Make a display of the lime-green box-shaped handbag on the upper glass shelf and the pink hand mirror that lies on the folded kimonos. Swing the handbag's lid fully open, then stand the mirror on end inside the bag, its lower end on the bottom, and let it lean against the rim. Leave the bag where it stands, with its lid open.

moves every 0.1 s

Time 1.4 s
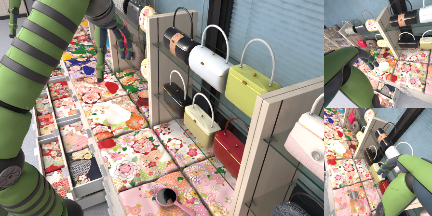C535 R467578408500600500535500594118t515472641i523610644m506610644e418593339 L395570459500600500465500406118t515527641i523390644m506390644e335591413

R499499500 L499500500
R499497500 L499497500e500497500
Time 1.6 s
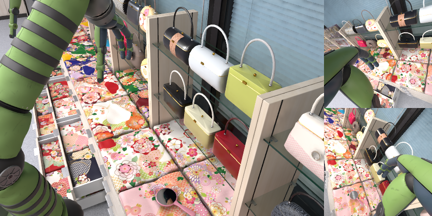C535 R467578408500600500535500594118t515472641i523610644m506610644e418593339 L395570459500600500465500406118t515527641i523390644m506390644e335591413

R499490500e500490500 L499490500e500490500
R499481500e500482500 L499481500e500482500
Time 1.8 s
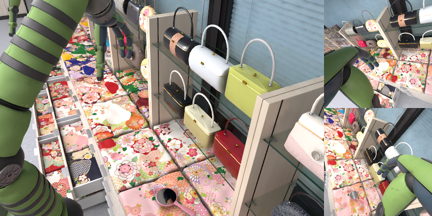C535 R467576408500600500535500594118t515472641i523610644m506610644e418592339 L395568459500600500465500406118t515527641i523390644m506390644e335590413

R499476500e500476500 L499476500e500476500
R498476500e499476499 L498476500e499475499
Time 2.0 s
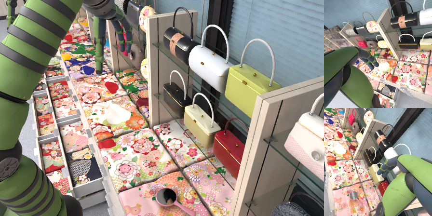C535 R467571408500600500535500594118t515472641i523610644m506610644e419588339 L395563459500600500465500406118t515527641i523390644m506390644e336586413

R498482500e499482499 L498482500e498481499
hold
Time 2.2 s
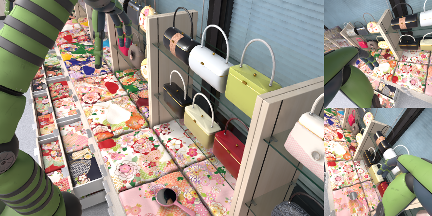C535 R467568408500600500535500594118t515472641i523610644m506610644e418584339 L395560459500600500465500406118t515527641i523390644m506390644e335582413

hold
L499499500
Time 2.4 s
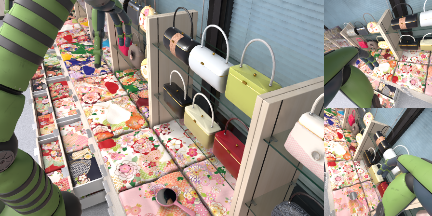C535 R467568408500600500535500594118t515472641i523610644m506610644e418583338 L395560459500600500465500406118t515527641i523390644m506390644e335581413

hold
hold
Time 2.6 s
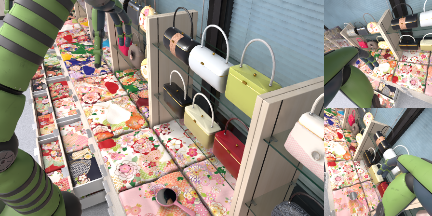C535 R467568408500600500535500594118t515472641i523610644m506610644e418583339 L395560459500600500465500406118t515527641i523390644m506390644e335581413

R499499500
Lt513491503i500494498m500498500
Lt547464502i501480493m500483500
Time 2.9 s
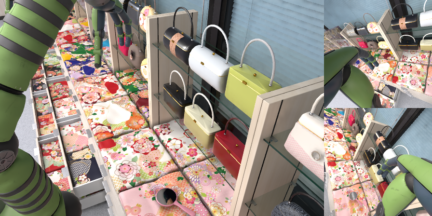C535 R467568408500600500535500594118t515472641i523610644m506610644e418583339 L395560459500600500465500406118t522523643i523387643m506388644e335581413

Lt571424485i503460480m499466495
Lt559393460i503458473m498446480
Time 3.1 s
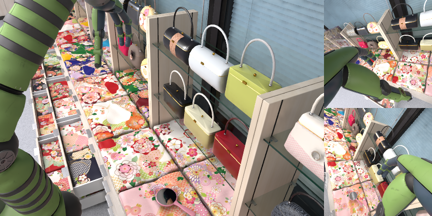C535 R467568408500600500535500594118t515472641i523610644m506610644e418583339 L395560459500600500465500406101t576478638i525360632m506364642e335581413

Lt507386444m498459481
Lt478421456i501486487m499476484
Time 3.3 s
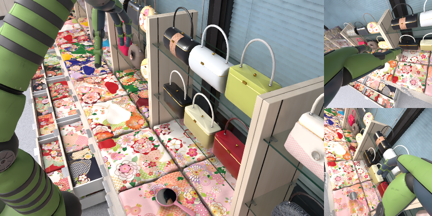C535 R467568408500600500535500594118t515472641i523610644m506610644e418583339 L395560459500600500465500406049t588402597i526342616m504333626e335581413

Li501494494m500491491
Lt485489495m500494494
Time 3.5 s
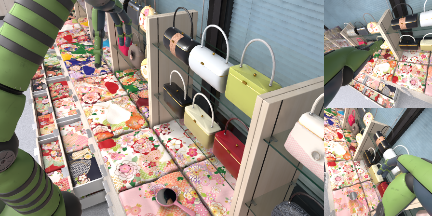C535 R467568408500600500535500594118t515472641i523610644m506610644e418583339 L395560459500600500465500406032t569381585i527338613m504329622e335581413

R500500500t500502501i500498500m500498500 L499500500t492496499
R511501501502502501500t500504502i500495500m500495500 L508505498497502497500
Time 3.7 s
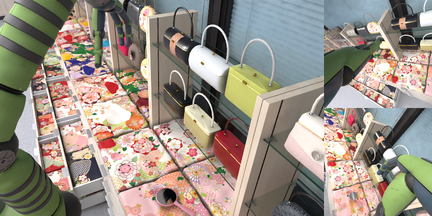C535 R467568408500600500535500594118t515473641i523609644m506610644e418583339 L395560459500600500465500406032t564379585i527338612m504326619e335581413

R527504503505506503500 L520511494494504494500
R544507505508509505500t500504501i500495500m500495500 L534518491490507490500
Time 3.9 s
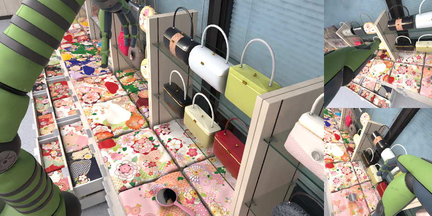C535 R473569408498600504539497592115t515476642i523606644m506606644e420583339 L400562458504600496462497407031t563378585i527338612m504326619e334581413

R557510506511512506500t500503501i500499500m500499500 L543523488487509487500
R564511506512513506500t500514504i500492501m500496500 L547526487485510485500
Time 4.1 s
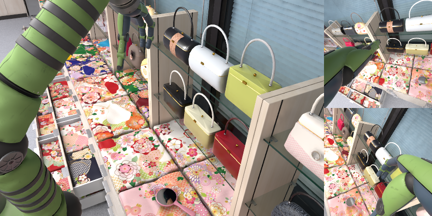C535 R483571410494599511546493589111t515478643i523604644m506605644e423583339 L408567455511599487457493410031t563378585i527338612m504326619e332580413

R566511506513514507500t500501500i500498500m500498500 L548527487484511484500
R566511506513515507500t500499499 L548527487484511484500
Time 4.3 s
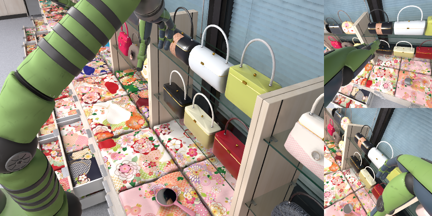C535 R495573412491598519553489584103t515483644i523600644m506603644e427583341 L417571453519595477450489414031t563378585i527338612m504326619e330580414

R566511506513515507500t500495498 L548528487484510484500
R565511506513515507500 L548528487485510484500
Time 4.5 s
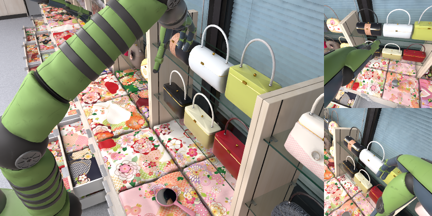C535 R507575413488595528561485578107t515480644i523602644m506603644e431582342 L427576450525591466443486419031t563378585i527338612m504326619e328580415

R565511506513515507500 L548528487485509484500
R565512506513515507500 L549528487484509483500
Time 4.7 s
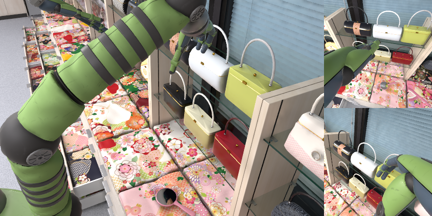C535 R518576415486592536569483570107t515480643i523602644m506603644e436582345 L436581447531585457437484424031t563378585i527338612m504326619e327580417

R565512506513515507500 L550529487484508483500e502501506
R564512506513515507500 L551530487484507482500
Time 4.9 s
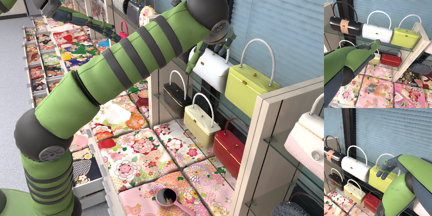C535 R530578417486588545576481562108t515479643i523602644m506603644e442583347 L445586444536577447432484429031t563378585i527338612m504326619e327580418

R564512506513515507500 L552532486484505482500
R563512506513515507500 L553532485484504482500
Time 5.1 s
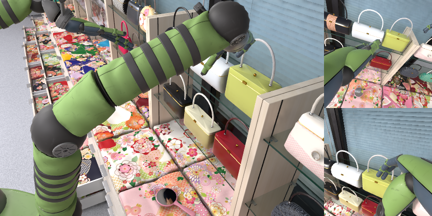C535 R542581418486584553582480554108t515479643i523602644m506603644e447583351 L455591441542567439427484433031t563378585i527338612m504326619e329580419

R563512507513515507500 L554533484484502482500
R563512507513515506500 L555534484484501481500
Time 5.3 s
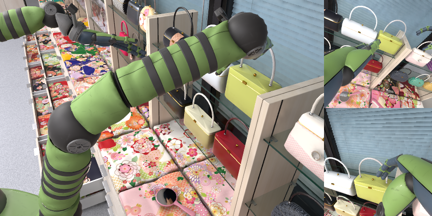C535 R553582420487579560587480545108t515479643i523602644m506603644e454585354 L465596438547556432425486436031t563378585i527338612m504326619e332581421

R564512506513515506500 L555534483484499481500
R561511506512514506500 L555534483484497481500e527510516
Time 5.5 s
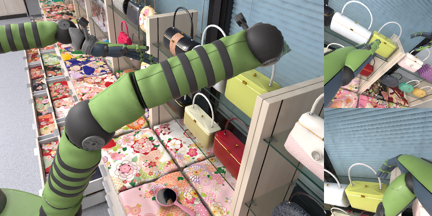C535 R565585422490573567592481535108t515479643i523602644m506603644e460586358 L476601434553544427423489437031t563378585i527338612m504326619e336582424

R557511506511513506500 L554534483484496482500e530512519
R543508504509510505500 L548531485486495484500e530514521
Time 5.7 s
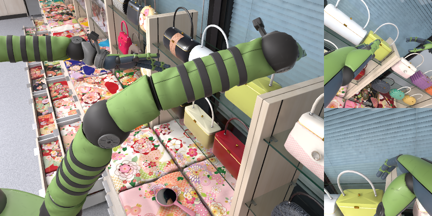C535 R576586423492569572595483527108t515479643i523602644m506603644e468590363 L486607431558531425423491437031t563378585i527338612m504326619e341584427

R529505503506507503500 L540527488488495487500e527514524
R516502502504505501500 L533522488489495489500e524515524
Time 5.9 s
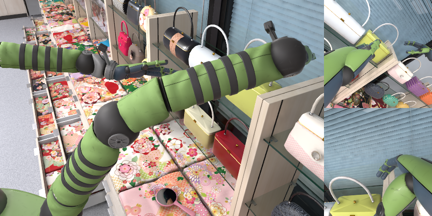C535 R581587424493566575596484523108t515479643i523602644m506603644e472592365 L494611429563521425424493435031t563378585i527338612m504326619e346587431

R509500500503503501500 L530519488490495490500e526515518
R504500499 L529519489490494490500e529515506
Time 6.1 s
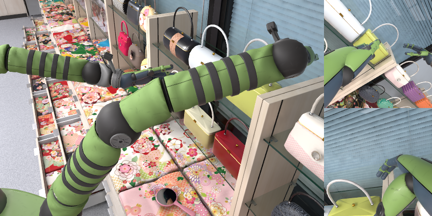C535 R583587424494565576596484521108t515479643i523602644m506603644e473592366 L499614428566513426426493433031t563378585i527338612m504326619e350589435

L529519489491494491500e533513489
L530519488491494490500e538513472
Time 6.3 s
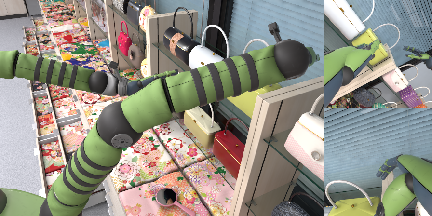C535 R583588424494564576597484521108t515479643i523602644m506603644e474593366 L505617426569505427428493431031t563378585i527338612m504326619e355591435

L534520487490492489500e545517460
L537522486488491488500e549523458
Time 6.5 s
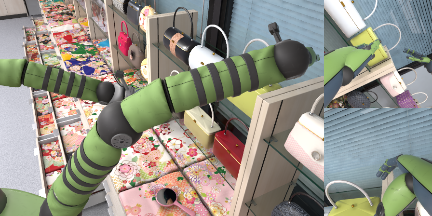C535 R583588424494564576597484521108t515479643i523602644m506603644e474593366 L511620424572496430430493429031t563378585i527338612m504326619e362594428

L533519487489491489500e542524466
R498498500 L524514491492493492500e532520476
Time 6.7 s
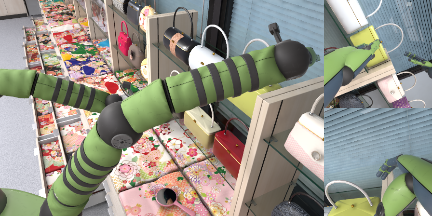C535 R583588424494564576597484521108t515479643i523602644m506603644e474593366 L518624422575487435434493426031t563378585i527338612m504326619e370598422

L512507495495496495500
hold
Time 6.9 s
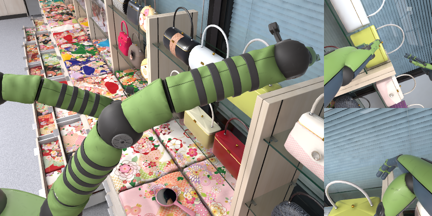C535 R583588424494564576597484521108t515479643i523602644m506603644e474593366 L520625421576484437435493424031t563378585i527338612m504326619e374601419

L499500499499499499500
R498499499 L498498499
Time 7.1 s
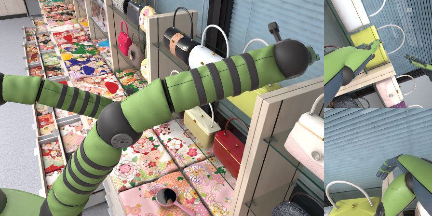C535 R583587424494564576597484521108t515479643i523602644m506603644e474593366 L520625421576483437435493424031t563378585i527338612m504326619e375601419

hold
hold
hold
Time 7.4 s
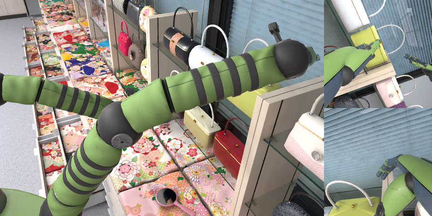C535 R583588424494564576597484521108t515479643i523602644m506603644e474593366 L520625421576483437435493424031t563378585i527338612m504326619e375601419

R497498499 L498498499
R496497498 L497497498
hold
